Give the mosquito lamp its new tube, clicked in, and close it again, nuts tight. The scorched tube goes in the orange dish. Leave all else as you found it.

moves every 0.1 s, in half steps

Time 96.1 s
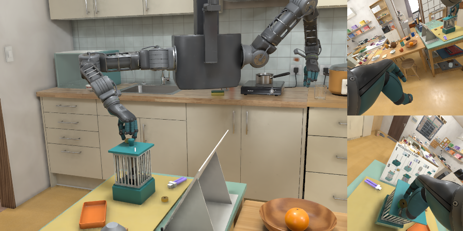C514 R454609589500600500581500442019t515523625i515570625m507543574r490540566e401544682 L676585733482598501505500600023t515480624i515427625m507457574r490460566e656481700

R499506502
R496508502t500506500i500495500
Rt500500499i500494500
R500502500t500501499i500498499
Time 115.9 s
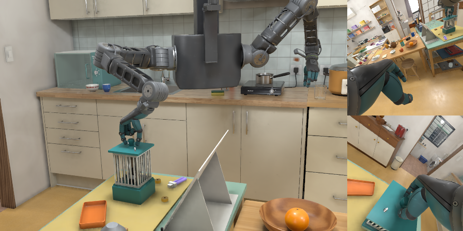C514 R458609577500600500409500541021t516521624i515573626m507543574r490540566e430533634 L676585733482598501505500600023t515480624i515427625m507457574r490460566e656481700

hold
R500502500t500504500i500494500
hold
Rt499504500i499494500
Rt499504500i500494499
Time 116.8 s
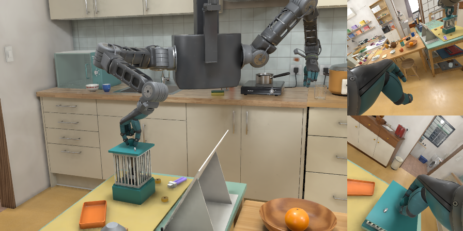C514 R458609577500600500409500541008t515530624i516563626m507543574r490540566e430533634 L676585733482598501505500600023t515480624i515427625m507457574r490460566e656481700

Rt500504500
Rt500502499i500494499
Rt500506498i501489498m500500498r500500498
Rt501507497i502487497m500500497r500500497
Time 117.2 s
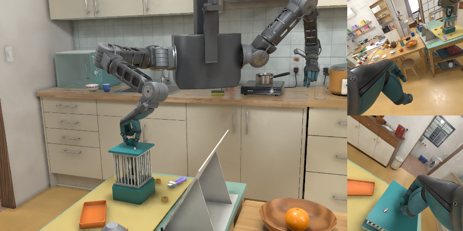C514 R458609577500600500409500541006t515531624i515561625m507543573r490540565e430533634 L676585733482598501505500600023t515480624i515427625m507457574r490460566e656481700

Rt501509497i502490497m500500497
Rt501510497m500500497r500500497
Ri501490497m500500497r500500497
R500490500m500500497
R500478500t501511497m500500497r500500497
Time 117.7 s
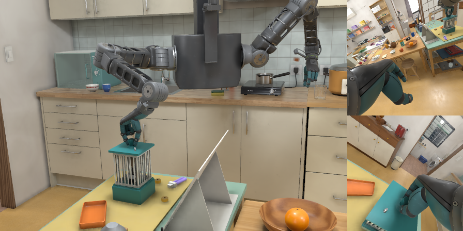C514 R458609577500600500409500541006t515531624i515561625m507543568r490540561e430533634 L676585733482598501505500600023t515480624i515427625m507457574r490460566e656481700

R501464498i502489497m500500497
R497454501500494500500m500500497r500501497
R473450510500466500500
R447454522500434500500m500501498
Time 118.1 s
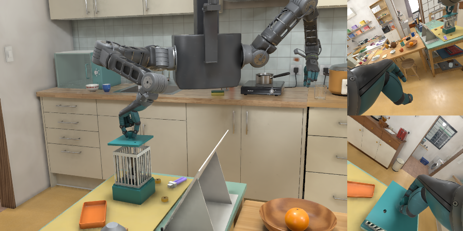C514 R456600578500600500405500533006t515531624i516561626m507544565r490541557e427530637 L677585732482598501505500600023t515480624i515427625m507457574r490460566e656481700

R422472533500408500500m500501498r500501499e406496607
R415490538500394500500e398520637
R418506537500392500500
R423516536501396498500r500501499
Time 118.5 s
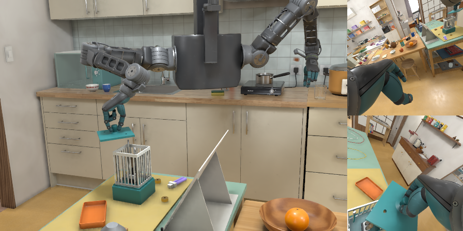C514 R440597585500600500407500464006t515531624i516561626m507545563r490542556e407534664 L676585733482598501505500600023t515480624i515427625m507457574r490460566e656481700

R427538533501402498500
R429570530498406499500e470582657
R441602525497424501500e489546612
R457620518497450501500e497508556
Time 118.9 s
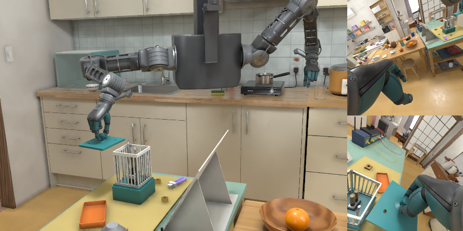C514 R426610591500600500447500415006t515531624i516561626m507545563r490543556e400549693 L676585733482598501505500600023t515480624i515427625m507457574r490460566e656481700

R477630507498474499500
R490632501
R497636501
R500636500
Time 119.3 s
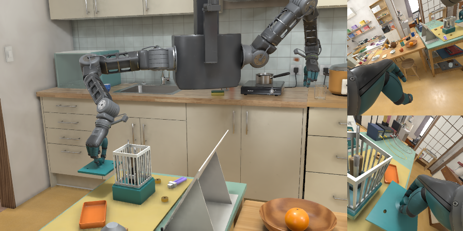C514 R423637592500600500458500409006t515531624i516561626m507545563r490543556e400548688 L676585733482598501505500600023t515480624i515427625m507457574r490460566e656481700

R502620501
R502592501500500500500e513512438 Le502500501
R502560501e511514462
R499534502e506512482
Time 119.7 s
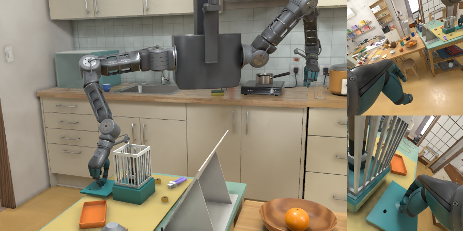C514 R424657592500600500458500409006t515531624i516561626m507545563r490543556e402549676 L676585733482598501506500600023t515480624i515427625m507457574r490460566e656481700

R499512497
Rt502510498m500501500
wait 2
Rt501506499i501496499
R500502500t500500499i500501500m500499500
Rt500498500i500502500
